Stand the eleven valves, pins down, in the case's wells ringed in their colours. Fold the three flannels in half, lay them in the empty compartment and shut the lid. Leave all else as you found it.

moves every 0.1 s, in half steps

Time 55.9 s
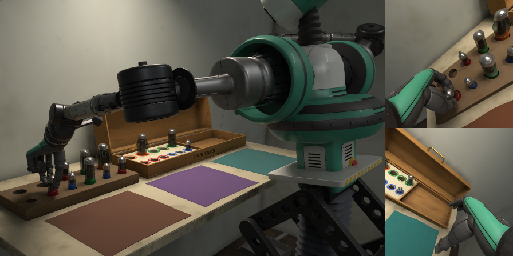C513 R557545625500600501427500568096t515488623i521606624m504606625r487607622l472604602e659493593 L412592490500600500577500436021t515473625i524438626m507438625r490459566l479460559e484523412

Lt499500500i500501500m500502500
Lt500494499i500502499m500502499
Lt501488497i499504498m499503498r500500497l500500498
Lt501484496i499506498m499506497
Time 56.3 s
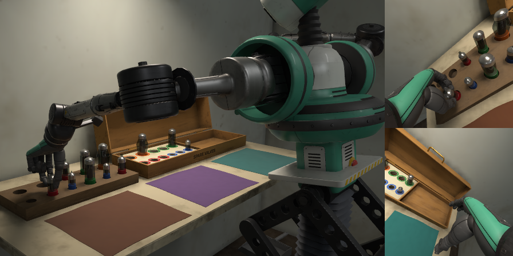C513 R557545625500600501427500568096t515488623i521606624m504606625r487607622l472604602e659493593 L412592490500600500577500436018t515472624i524439625m506439625r490459564l479460558e484523412

Lr500500497l501500497
Lt501486496i499508498m500507497r500500497
Lr500500497l501500498
Lr500500497l500500498
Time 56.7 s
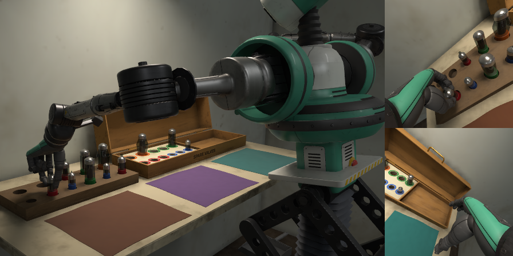C513 R557545625500600501427500568096t515488623i521606624m504606625r487607622l472604602e659493593 L412592490500600500577500436017t515471624i524439625m506439625r490460561l479460555e484523412

Lr500500497l500500498
hold
L500492500r500499497l500499498
L500480500
